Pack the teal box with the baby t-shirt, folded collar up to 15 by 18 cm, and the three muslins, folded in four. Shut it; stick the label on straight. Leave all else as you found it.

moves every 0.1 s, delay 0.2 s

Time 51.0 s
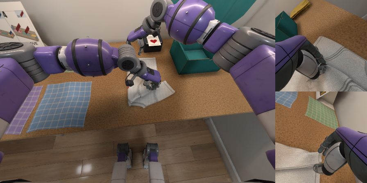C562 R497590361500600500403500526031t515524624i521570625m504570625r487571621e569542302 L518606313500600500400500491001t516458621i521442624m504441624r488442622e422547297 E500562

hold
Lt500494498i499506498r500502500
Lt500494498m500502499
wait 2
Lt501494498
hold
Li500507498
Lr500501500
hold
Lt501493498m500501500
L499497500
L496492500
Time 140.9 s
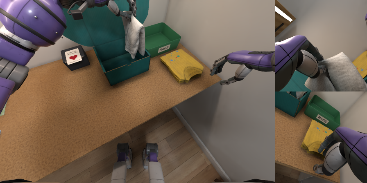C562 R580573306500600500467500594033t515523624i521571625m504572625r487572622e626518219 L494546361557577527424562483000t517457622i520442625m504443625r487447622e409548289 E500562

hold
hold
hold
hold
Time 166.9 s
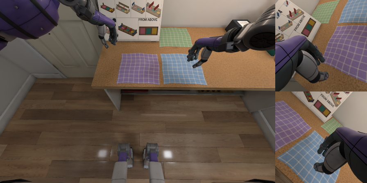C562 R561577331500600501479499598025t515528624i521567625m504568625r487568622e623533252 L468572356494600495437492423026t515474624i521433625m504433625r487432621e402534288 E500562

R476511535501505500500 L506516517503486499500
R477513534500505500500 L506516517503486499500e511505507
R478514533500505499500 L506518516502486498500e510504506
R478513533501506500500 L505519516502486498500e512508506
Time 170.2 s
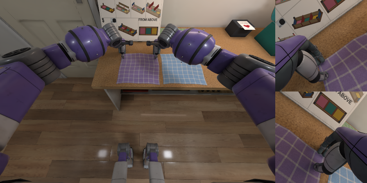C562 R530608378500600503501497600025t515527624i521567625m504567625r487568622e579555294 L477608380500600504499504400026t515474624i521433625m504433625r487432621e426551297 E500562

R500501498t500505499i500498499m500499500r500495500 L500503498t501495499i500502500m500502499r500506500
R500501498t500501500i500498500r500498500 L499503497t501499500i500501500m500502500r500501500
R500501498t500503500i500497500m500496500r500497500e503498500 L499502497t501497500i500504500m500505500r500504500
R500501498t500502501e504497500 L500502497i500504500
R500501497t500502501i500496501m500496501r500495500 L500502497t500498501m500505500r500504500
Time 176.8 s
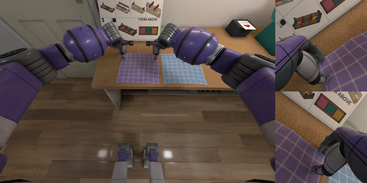C562 R529606375500600503501497600039t515520624i521574625m504574625r487574621e581553294 L478606377500600504499504400039t515480624i521426625m504426625r487426622e424551296 E500562

hold
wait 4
R500501500 L500501500
R500503500 L500503500
R500504500 L500504500
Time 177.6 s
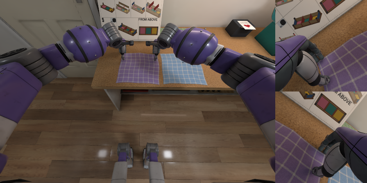C562 R529606375500600503501497600046t515516624i521577625m504577625r487578621e581553294 L478606377500600504499504400046t514484624i521423625m504423625r487422622e424551296 E500562

R500504500 L500504500
R500503500
hold
Lt501500500
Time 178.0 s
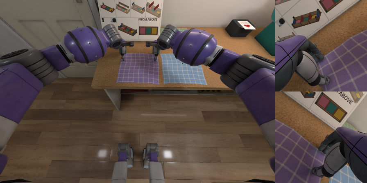C562 R529608375500600503501497600046t515516624i521577625m504577625r487578621e581554294 L477607377500600504499504400046t514484624i521423625m504423625r487422622e424552296 E500562

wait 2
Rt500503500i500499500r500495500 Lt501498500i500501500r500504500
Rt501508500i500497500m500498500 Lt501493500i500504500m500501500r500506500
Rt500503500i500499500m500499500r500497500 Lt501498500i500501500m500500501r500503500
Rt501500500m500499500r500502500 Lt501493500i500504500m500502500r500503500
Rt500501500i500499500r500499500 Lt500501500i500501500m499500500r500499500
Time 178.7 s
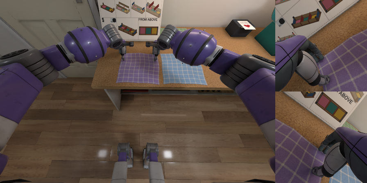C562 R529608375500600503501497600043t515518624i521576625m504577625r487574621e581554294 L477608377500600503499503400043t515482624i521424625m504423625r487426622e424552296 E500562

Rt500506499i500497500m500499500r500497500 Lt500496500i500503500m500501500r500503500
R500501500t500501500i500499500r500498500 Lt500502500i500499500m500502500r500498500
Rt500499500m500499500r500502500
Rt500500501i499500500r500500501 Lt500499500i500501500m500501500r500501500
Rt500505500i500497500m500499500r500497500 Lt500494500i500504500r500505500
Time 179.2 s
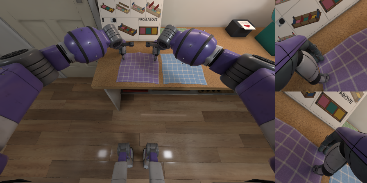C562 R529608375500600503501497600038t515521624i521573625m504575625r487572621e581554294 L478607377500600503499503400038t515479624i521427625m504424625r487428622e424552296 E500562

Rt500500501i500499500m500498500r501500500 Lt500499500i500501500m500502500r501500500
Rt500499500r500501500 Lr500498500
Rt500501499m500501500r500499500 Lt500499500i500501500m500501500r500501500
Rt500506499i500497500m500499500r500496500 Lt500500501i500501500m500502500r500501500
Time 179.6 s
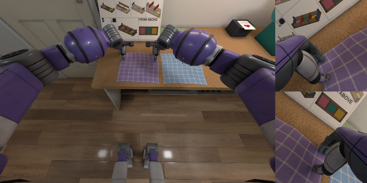C562 R529608375500600503501497600036t515522625i521572625m504574625r487571622e581554294 L477607377500600503499503400034t515477624i521429625m504426625r487429622e424552296 E500562

Rt500501500i500499500m500498500r500499500
Rt500504500i500499500m500499500r500498500 Lt500501500r500499500
Rt500501500i500499500m500499500r500501500 Lt500499500i500501500m500502500r500501500
Rt500502500r500497500
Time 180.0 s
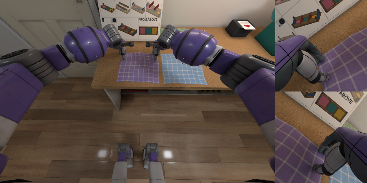C562 R529608375500600503501497600033t515523624i521571625m504573625r488570622e581554294 L478607377500600504499504400033t515477625i521429625m504428625r488429622e424552297 E500562

Rt501507499i500496500m500498500r500497500
Rt500501500i500500501m500500501r500499500
Rt500506499i500497500m500498500r500498500 Lt500499499
Rt500497500i500501500r500503500
Lt500498499
Rt500496501
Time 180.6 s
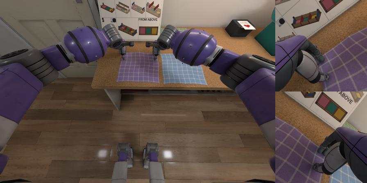C562 R529608375500600503501497600029t515526624i521569626m504571626r488568622e581554294 L478607377500600503499503400031t515477625i521430625m504430625r488430622e424552296 E500562

Rt500496501
R500499500 L500499500
R500497501499500500500 L500497501499500500500t500499500
R500497505498500500500 L500496505497500500500
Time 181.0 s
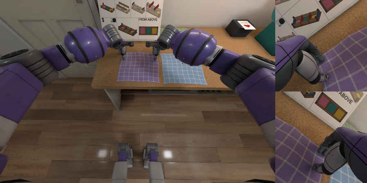C562 R529608375500600503501497600030t515525624i521570625m504570625r488570622e581554294 L477608377500600503499503400030t515476624i521430625m504430625r488430622e424552296 E500562

R501497510497500500500t499500500 L501498510496500500500t500501501
R501500511497500500500t500501500 L501501511497500500500
R500501508 L501502508
R499503503t500501500 L500502503
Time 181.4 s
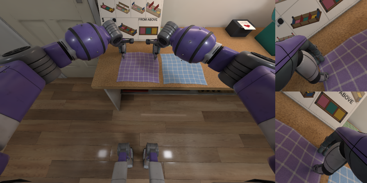C562 R529607377500600500502500600032t515522625i521570625m504570625r488570622e579553295 L478607379500600499499499400030t515476624i521430625m504430625r488430622e427550298 E500562

R500503501 L500503501500500500500
R501504500 L499503500
hold
hold
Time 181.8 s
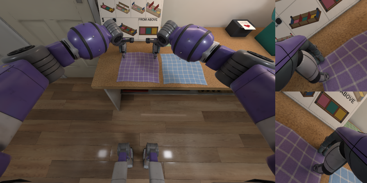C562 R529608379500600499501501600031t515523625i521570625m504570625r488570622e577553296 L478608381500600499499499400031t515476625i521431625m504431625r488430622e429551299 E500562

hold
Rt500504499i500498500r500495500 Lt500497499i500501500r500504500
Rt501509498i500496499m500498500r500494500 Lt500492498i500503499m500502499r500506500
Rt501514497i500493498m500497499 Lt501488497i500505499m500503499
Rm500497499 Lt501489498i500506499
R500501499t499494502i500502501m500500501r500504500 L500501499t500506502i500499501m500500501r500496500
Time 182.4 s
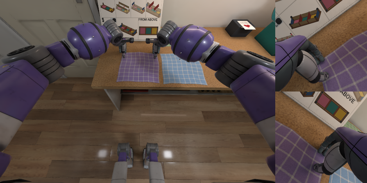C562 R529608379500600499501501600027t515527624i521569625m504569625r488566622e577553296 L478608380500600499499499400027t515473624i521431625m504431625r488433622e429551299 E500562

Rt499490502
R500501498t499492502i500503501m500500501r500502500 L500501499t499507502i500499501m500500501r500498500
L500501499m500501500
Rm500498500
